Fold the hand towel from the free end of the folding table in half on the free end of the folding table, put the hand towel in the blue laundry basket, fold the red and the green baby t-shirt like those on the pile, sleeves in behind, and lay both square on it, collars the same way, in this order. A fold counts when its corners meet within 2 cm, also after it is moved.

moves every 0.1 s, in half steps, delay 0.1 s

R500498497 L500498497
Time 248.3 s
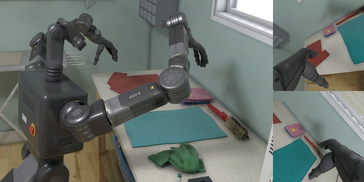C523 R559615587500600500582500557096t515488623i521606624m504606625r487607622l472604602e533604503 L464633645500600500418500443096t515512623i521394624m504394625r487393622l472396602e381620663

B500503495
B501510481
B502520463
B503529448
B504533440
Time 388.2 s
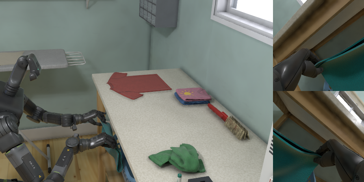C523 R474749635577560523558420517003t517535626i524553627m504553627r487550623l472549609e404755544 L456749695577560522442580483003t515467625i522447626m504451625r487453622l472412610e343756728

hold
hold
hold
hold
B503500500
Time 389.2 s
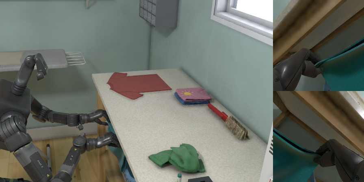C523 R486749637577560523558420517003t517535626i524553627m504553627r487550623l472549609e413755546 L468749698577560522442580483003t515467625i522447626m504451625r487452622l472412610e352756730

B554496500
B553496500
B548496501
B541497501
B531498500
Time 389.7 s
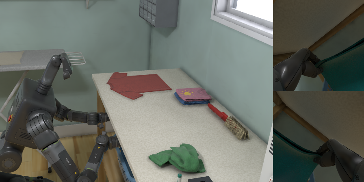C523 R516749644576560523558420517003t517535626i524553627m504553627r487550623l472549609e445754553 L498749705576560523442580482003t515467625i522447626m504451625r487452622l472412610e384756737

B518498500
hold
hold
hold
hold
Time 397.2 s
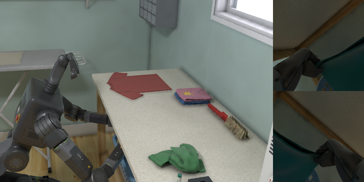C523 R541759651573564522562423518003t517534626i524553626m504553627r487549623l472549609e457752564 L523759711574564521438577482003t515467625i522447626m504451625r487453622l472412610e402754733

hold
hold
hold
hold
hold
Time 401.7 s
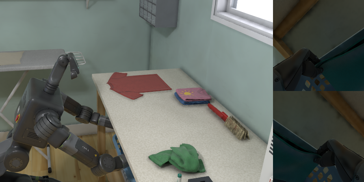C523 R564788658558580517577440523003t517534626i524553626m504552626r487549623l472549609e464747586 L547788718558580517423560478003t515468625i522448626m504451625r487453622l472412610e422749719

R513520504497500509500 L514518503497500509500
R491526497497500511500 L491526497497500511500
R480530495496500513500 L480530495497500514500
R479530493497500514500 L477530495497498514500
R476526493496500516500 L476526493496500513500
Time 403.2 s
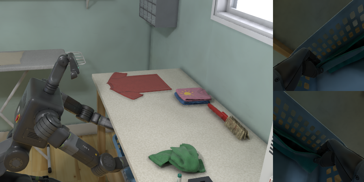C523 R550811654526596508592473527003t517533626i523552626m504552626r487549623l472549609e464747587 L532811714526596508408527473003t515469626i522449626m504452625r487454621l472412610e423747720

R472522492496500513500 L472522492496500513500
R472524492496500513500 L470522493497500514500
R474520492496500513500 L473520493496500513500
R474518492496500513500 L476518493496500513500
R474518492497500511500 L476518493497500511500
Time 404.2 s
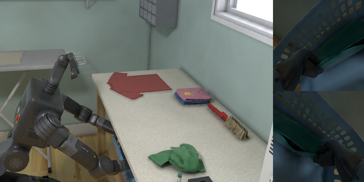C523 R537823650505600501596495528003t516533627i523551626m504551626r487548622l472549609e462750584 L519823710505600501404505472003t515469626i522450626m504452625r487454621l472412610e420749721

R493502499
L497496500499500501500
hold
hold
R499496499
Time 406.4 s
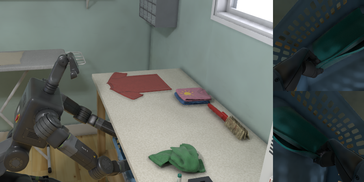C523 R529828647491600498595510528003t516533627i523551626m504551625r487548622l472549609e462749584 L510829707491600497404490472003t515469626i522450626m504452625r487454621l472412610e419750721

R480514495497500511500 L483506497497500511500
R479516493496500513500 L484508496497500511500
R479518493496500513500 L484510496497500511500
R480516495494498511500 L484508496497500511500
R484514493 L486508497
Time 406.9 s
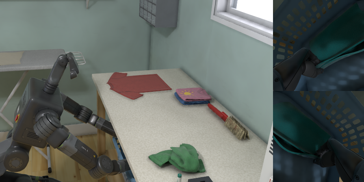C523 R525830646483598496594518528006t516529627i523550626m504551625r488547622l472549609e462749585 L507831706483598495406482472003t516469626i522450626m504452625r488454621l472412610e421749720

R490510496499500504500
hold
R493508496
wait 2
R493500496t501527492i497492497m500498499r499503500l499503501 L494496500t501480493i499507497m500500499r500497500
R493494496t500508496i499509501m500512501r499514502l497515503 L494488500t500497498i500489502m499485502r497483503l501500500
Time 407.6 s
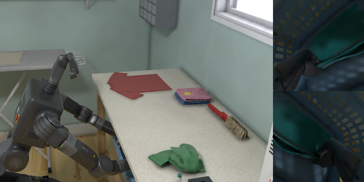C523 R524830646481598495594520528006t516529627i523550626m504551625r488547622l472549609e462749585 L506831706481598494406480473003t516469626i522450626m504452625r488454621l472412610e421749720

R494492494497500503500t499486498i500526501m500524501r498530501l498528502 L494486500500500503500t499515499i500473501m500475502r499467502l501504501
R493490496497500506500t500478498i500532500m500526500r499528500l500529500 L494486500499500504500t499524499i499469499m500472501r499468501l500501500
R491486497497500506500t500477498i498523498m500517499r502517499l502518498 L493484499499500507500i499478498m501483499r501482499
R490484496497500509500t500489499i499512498m500512499r502509498l501511497 L491484497497500509500m500487499r501495499
R487488496497500509500t500497500i499503500r501506499l502506498 L487486496497500509500r501496499
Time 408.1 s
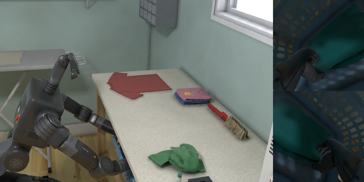C523 R522828645477597493593524527056t515509624i521582625m504579625r487579623l471582611e463749584 L504828706477597493407476473055t515489624i521417626m504421625r487419623l472413610e420748722

R487488496497500509500t500501500i500501500m500504500 L487488496497500509500i500499500m500496500r501496499
R487488496497500509500 L487490496499500510500
R490488496499500510500 L489488497499500510500
R491488497497500509500 L489488497497500509500
R491488497497500506500 L490488499497500506500
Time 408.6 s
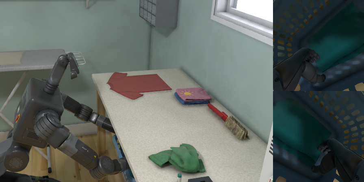C523 R520826644470595491591531527060t515509624i521584625m504584625r487584622l473587609e463748583 L502826705470595491409469473061t515491624i521416625m504416625r488415622l472413610e421747723

hold
R496496499 L499494499
hold
hold
hold
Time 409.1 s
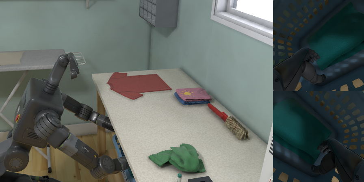C523 R518824644468594490590534527060t515509624i521584625m504584625r487584622l473587609e464748583 L501824705468594490410466474061t515491624i521416625m504416625r488415622l472413610e421747724

R509498503501500499500t500507500i500494500m500494500r500494500l500494500 L507498501501500499500t500493501i500505500m500506500r500506500l500504500
R517498508501500496500t500512500i500488500m500489500r500489500l500488500 L517498503501500496500t500487501i500511500m500511500r500511500l500510500
R523496511503500494500t500512500i500488500m500488500r500488500l500488500 L523498503503500494500t500487500i500512500m500512500r500512500l500510499
R521496510503500494500t500501500i500499500m500500499r500495500l500496500 L523498503503500494500t500500499i500501500m500501500r500506500l500507499
R521496510501500493500t500506499i500498499m500499499r500496500l500496500 L525496503501500493500t501495499i500503500m500502500r500505500l500506500
R520498511501500493500t500502500i500496500m500495500 L524496504501500493500t500499500i500503500m500503500l500502500
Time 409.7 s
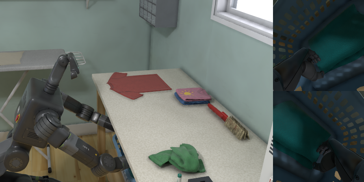C523 R523824647471595492591530527040t515520624i521574625m504575625r487573622l472575609e465746587 L506825705471595492408470473041t515481624i521425626m504425625r488427622l472425609e424746720

R520498511501500493500t500503501i500496501m500496501 L523498503501500493500t500497501i500505500m500505500l500502500
R520498508t500502501i500497501m500496501 L520498503503500494500t500499500m500501500
R511502506501500496500t500506499i500498500m500499500 L513502504t501491498i500506499m500503499
R503506503t500501500i500499500m500499500 L504506501t500497500i500502500m500501500
R499510499 L499510499t500494499i500504499m500503499
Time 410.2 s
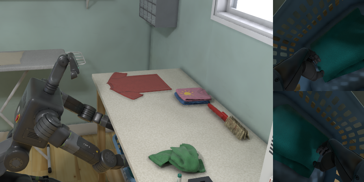C523 R528825649475597493593526527030t515525624i521569626m504570625r487570622l472572609e465745592 L511825706475597493407474473030t515475624i521431625m504430625r488430622l472428609e427745717

R499510499 L499510499t499503501i500498500m500500501
R497510500t500499500 L499510499
R497510500 L497510500
R499510499 L497510500m500500499
R499508499 L497510500m500500499
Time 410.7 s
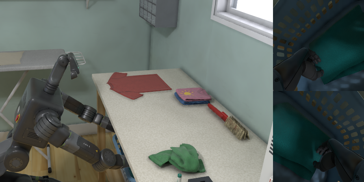C523 R528828649475597493593526527030t515524625i521569626m504570625r487570622l472572609e465745594 L511828706475597493407474473029t515475624i521431625m504431626r488430622l472428609e428745715

hold
R497498500
hold
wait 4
R496496499 L496496499
hold
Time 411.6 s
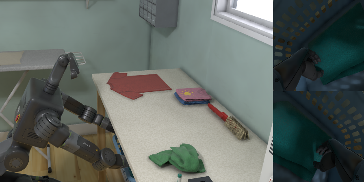C523 R528830649475597493593526527030t515524625i521569626m504570625r487570622l472572609e464745596 L511830706475597493407474473030t515476625i521431625m504431625r488430622l472428609e428745714

hold
hold
R500502500497500506500 L500502500497500506500
R500506500497500511500 L500506500496500510500
hold
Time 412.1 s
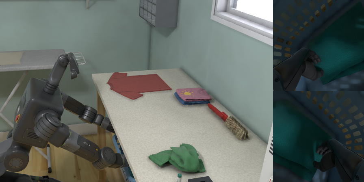C523 R528830649473596492592528527030t515524625i521569626m504570625r487570622l472572609e464745597 L511830706473596492408471473030t515476625i521432625m504431625r488430622l472428609e429745713

L496500499500500503500
Li500499501
Ri501502500 Li500498501
Lm500499501
R494500497 L494500500
R494504497i500502500 L494504500
R494506497 L494506500i501498500
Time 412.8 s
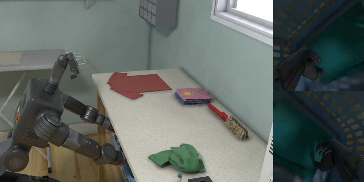C523 R529831649471595492591530527030t515524625i521568625m504569625r487570622l472572609e465742602 L511831706471595491409470473029t515476625i521432625m504431625r488430622l472428609e432743709

Li501497500m499499500
hold
Ri500503501
R494502497 Li500496501
Ri500504501 Lm500498501
hold
Ri501505501m500502501 Li501495501
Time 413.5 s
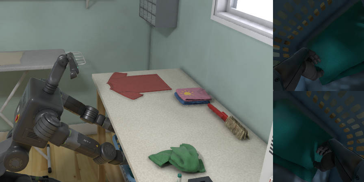C523 R529831649471595492591530527029t515524625i521568625m504568625r487570622l472572609e464742604 L512831706471595491408470473029t515476625i521432625m504431625r488430622l472428609e432743709

R490500496 L492500500
R486498494 L487500499i501495502
R482498493500500503500i500505501 L483500495500500503500m500498501
R479500493499500504500m500501501 L480500495i500496501
R477502492497500506500 L477502495499500504500
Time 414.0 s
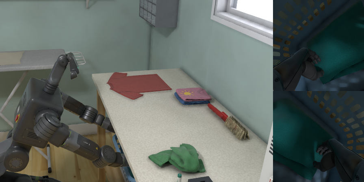C523 R527831649471595492591530527032t515524625i521571626m504570626r487570622l472572609e464744599 L510831706471595491409470473031t515476625i521429626m504429626r488430622l472428609e431744711

R477502492 L477504497499500504500
R477502492499500504500i500501501m500499500 L477504497500500506500i500499500m500501500
R479502490499500504500 L479504496500500506500
R480502492497500506500i501500500 L479504496i500499500m500501499
R480504492497500506500e501500490 L479502496499500504500i500500501
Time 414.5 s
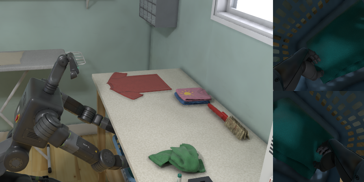C523 R523830648468594491590533527032t515524624i521571626m504570626r487570622l472572609e464746594 L507831705469594491409467474031t515476625i521429626m504430626r488430622l472428609e427746714

R477504492i500500499m500499499e500502489 L479502496499500504500i500500501e494502509
R479502490499500504500m500499499 L479502496499500504500i501500500m500501500e496500507
R477502492500500506500 L479502496500500506500i500499500e496502504
R479502493497500506500i500500501 L479504496e494504503
R480500492497500506500 L480502497499500504500i500499500
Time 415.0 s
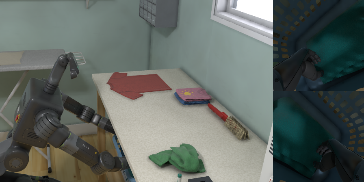C523 R518831646465593490589537527030t515524624i521570625m504569625r487570622l472572609e463747590 L502830704466594490410465474030t515476625i521431626m504431625r488430622l472428609e425747718

R482500493 L480502497499500504500
R486502494
R490502496 L491502497i500499500
hold
hold
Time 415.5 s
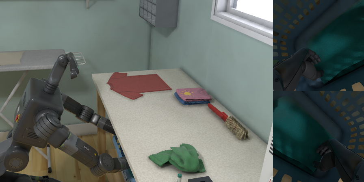C523 R516830646464592489589538527030t515524624i521570626m504569625r487570622l472572609e463748588 L500830703465593489411463474030t515476625i521431625m504431625r488430622l472428609e423747719

hold
R491502497 L492502500m500499500
R489500494 L490500499
hold
R493502496
hold
Ri499499499
hold
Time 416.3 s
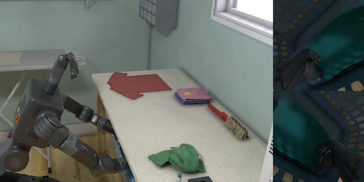C523 R515830645463592489589538527030t515524624i521569625m504569625r487570622l472572609e463748587 L500830703465593489411463474030t515476625i521431625m504430625r488430622l472428609e423748719

R494498497 L496498499i499499500m501500501
R496492499 L496492499
R497486497m500501501 L496488501
R499484499 L497484500
R503476500i501500500 L500476500m499500499
R510466501501500496500 L506466503501500496500i501501500
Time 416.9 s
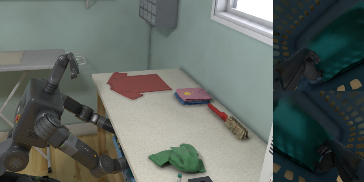C523 R515827645463592489588539527030t515524624i521569625m504570626r487570622l472572609e463748585 L500827703464593489411463474031t515476625i520430625m505430626r488430622l472428609e422747721

R516456504501500493500 L510458504503500494500
R517454505503500491500 L511454503503500494500
R517454505503500491500 L514454503501500493500
R518456504503502491500 L513456504501500493500
R513464504 L510464501
